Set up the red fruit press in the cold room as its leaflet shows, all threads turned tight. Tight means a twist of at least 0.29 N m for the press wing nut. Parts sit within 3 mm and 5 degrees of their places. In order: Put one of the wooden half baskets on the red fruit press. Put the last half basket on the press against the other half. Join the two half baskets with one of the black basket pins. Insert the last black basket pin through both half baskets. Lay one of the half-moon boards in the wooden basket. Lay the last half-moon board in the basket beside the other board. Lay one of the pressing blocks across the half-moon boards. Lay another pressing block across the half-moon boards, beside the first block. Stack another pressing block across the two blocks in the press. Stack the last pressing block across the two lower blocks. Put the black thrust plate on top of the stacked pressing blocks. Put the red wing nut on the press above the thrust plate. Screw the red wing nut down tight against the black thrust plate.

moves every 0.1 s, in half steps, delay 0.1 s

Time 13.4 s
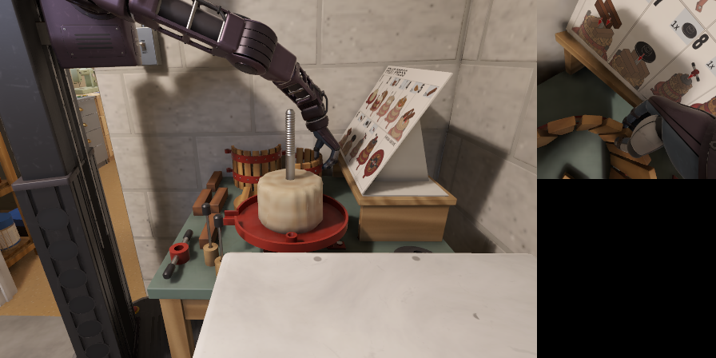C523 R538577466471596503595529492008t513529604i517550605m503550605r490545602l477546592e492496418

R498468501r500497498
R496468501t501521491i499487495m500491496
R497472502t501519492i499488495m500492496r500497499
R498484501t501518493i499489496m500492497r500499500
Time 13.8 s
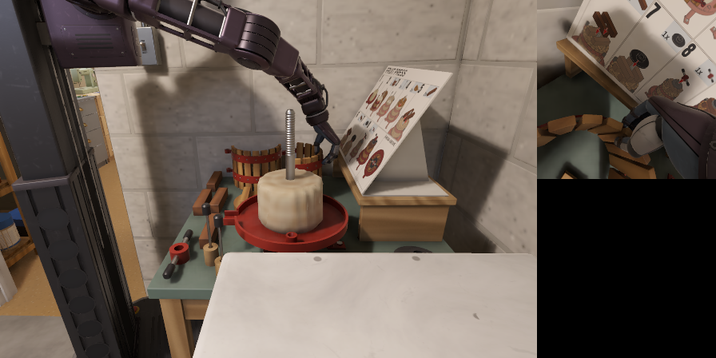C523 R538572466471596503595529492008t514529604i519550605m503549605r489543601l477545592e494493416

Rt500516493m500493497
Rt500516494i498490497
R497496502
Rt500515495i499491497m501494498
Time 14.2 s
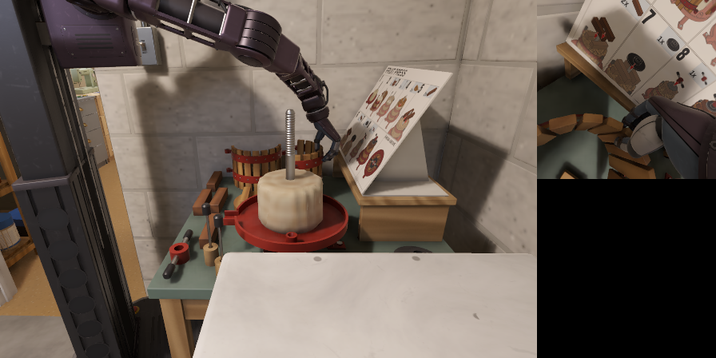C523 R539571466471596503595529492008t514529604i518550606m503549605r489543602l477545592e494493415

hold
Rt500514495m501495498
Rt500513495i499492497
R498476501e507482493
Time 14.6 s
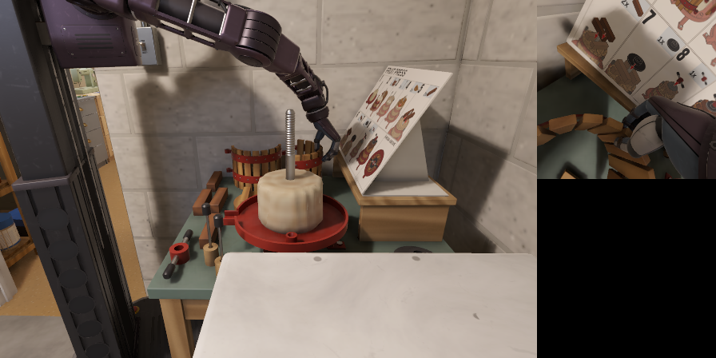C523 R539571467471596503595529492009t514528604i518550606m503549606r489543602l477545592e494493416

R498440501t499512496e516458481
R502408499t499513495e519442472
R502392496500496503500t500515495i500491497r501499500e517438469
R510392493500490503500e513440469
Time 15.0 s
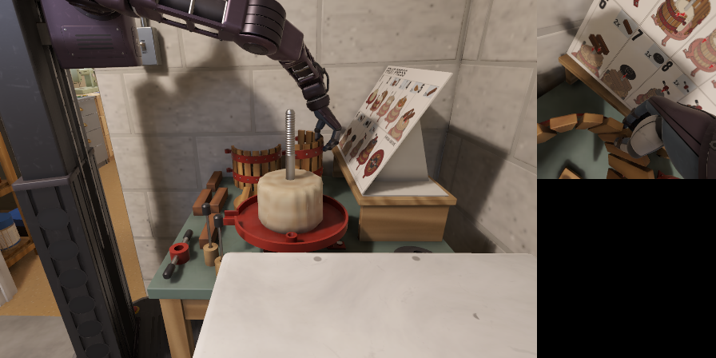C523 R539557466472596503595529492009t513528604i517550605m503549606r489543602l477545592e498482410

R519400492500482500500t500516494m500494497e510446476
R530414487500474500500r500498499e506456481
R536436482500468500500e503470483
R542450480502464499500e503478490
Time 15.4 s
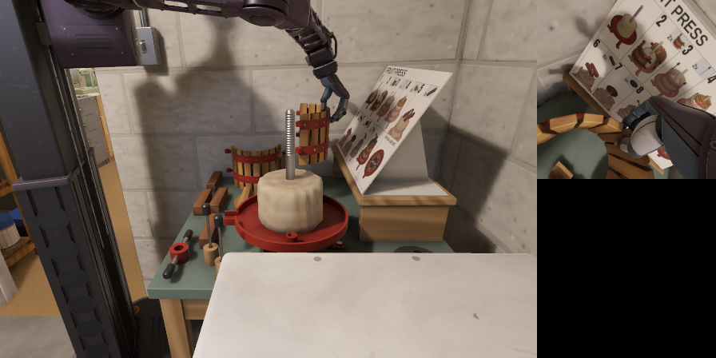C523 R544538464471596499596529507008t513528604i518550605m503549605r490543602l477545592e499473406

R544456479502462499500e502484496
R541456481500464497500e500492497
R535462483499468498500e500496503
R525470487500476500500t499515495m501495498e499496506
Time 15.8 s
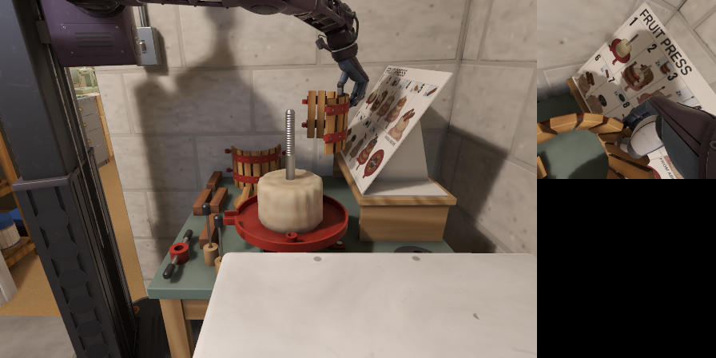C523 R554530459474596492591527532008t513528604i518550605m503549605r490543602l477545592e499471405

R511482495e497494502
Re498498501
R496498501499500498500
Rt499514495i499492497r500499500
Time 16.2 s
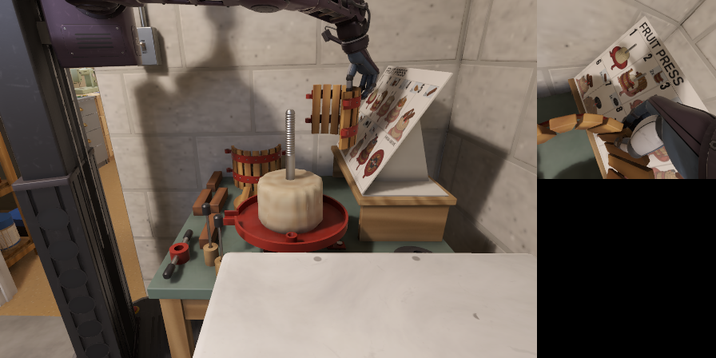C523 R556527457475596490588527539009t513528604i518550605m503549606r490543602l477545592e499470405

hold
R497496502t499513495 B499500496
B495501483
Rt499514495 B490502466
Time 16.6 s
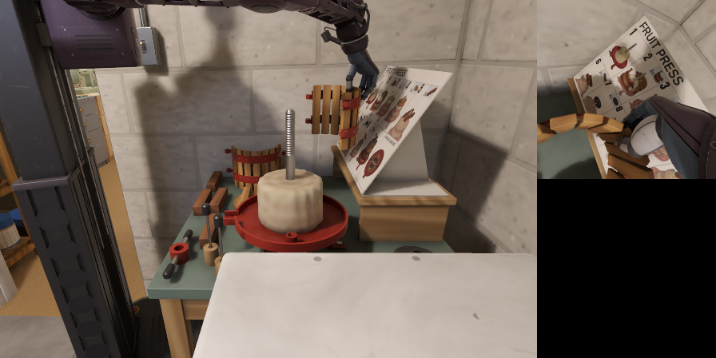C523 R557527456475596490588527538009t513528604i518550605m503549606r489543602l477545592e498470403

Rt500515495i500491497 B485503451
Rt500516494 B481503441
B479503434
B480504435
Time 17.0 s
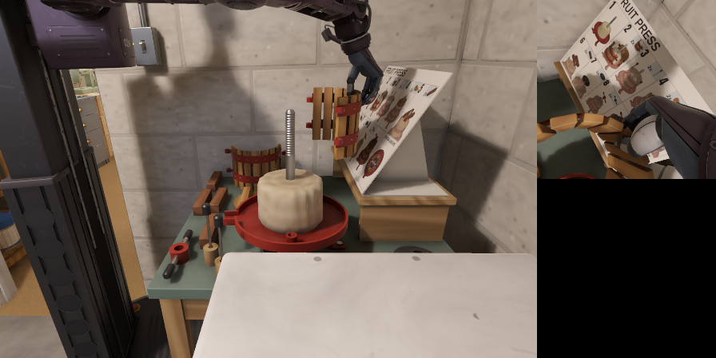C523 R550527429474596494593527524009t513528604i518550605m503549606r489543602l477545592e482470384

B483504441
B486503451
B490502465
B494501483
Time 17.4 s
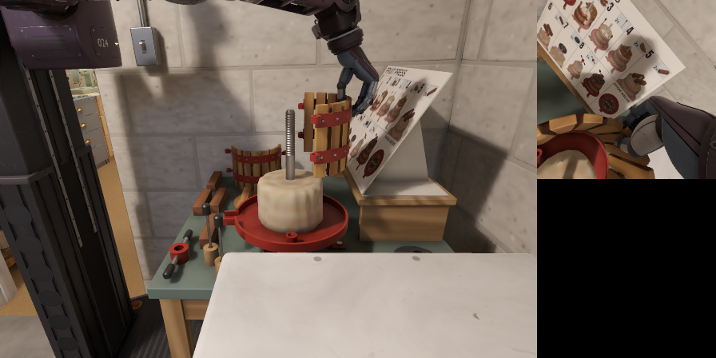C523 R538527403473596499596527508008t513528604i518550605m503549606r489543602l477545592e466470372

hold
hold
R500498503t499515495i499491497r500499499
hold
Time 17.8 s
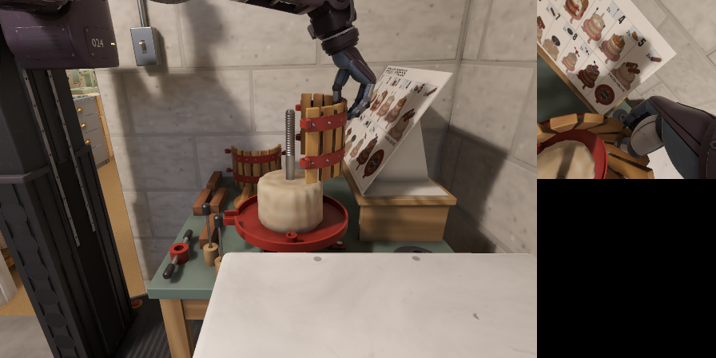C523 R538527401473596499596527507009t513528604i518550605m503549606r489543602l477545592e465470371

hold
hold
Rt500514495i499492497r501498499
hold
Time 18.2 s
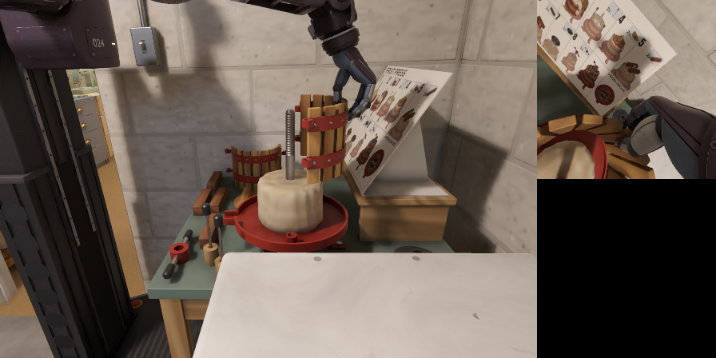C523 R537527400473596499596527506009t513528604i518550605m503549606r489543602l477545592e465470371

hold
hold
hold
hold
hold
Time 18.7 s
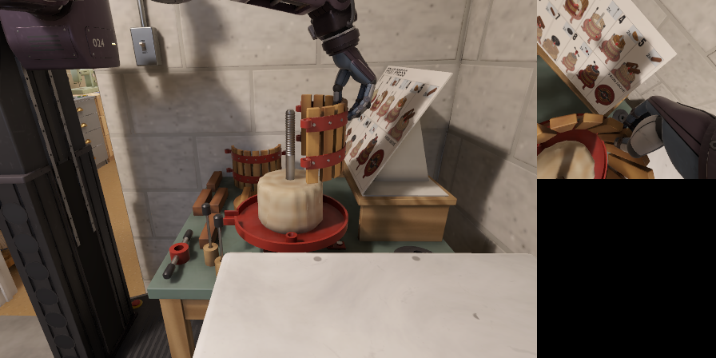C523 R537527401473596499596527507009t513528604i518550605m503549606r490543602l477545592e465470371

R497514502
R498534504
R498556504
R498570504
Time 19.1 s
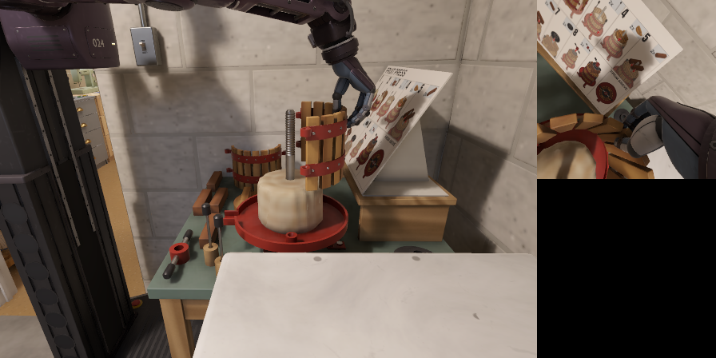C523 R537534401473596499596527507009t513528604i518550605m503549606r490543601l477545592e466474372

R497578502
R497572502
R495554503
R495532503
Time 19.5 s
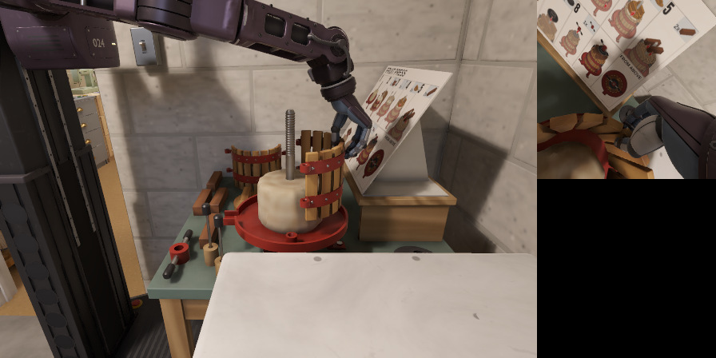C523 R537550401473596499596527507009t513528604i518550605m503549606r490543601l477545592e465483376

R497512502
R498500501
hold
hold
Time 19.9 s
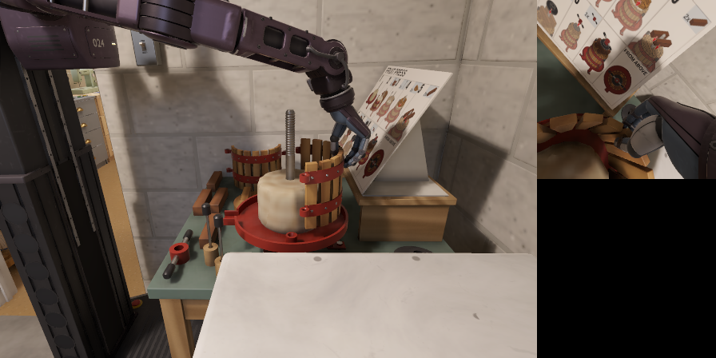C523 R537552401473596499596527507009t513528604i518550605m503549606r490543601l477545592e465485377

hold
R488508504497500502500
R479520505495498503500
R473522504
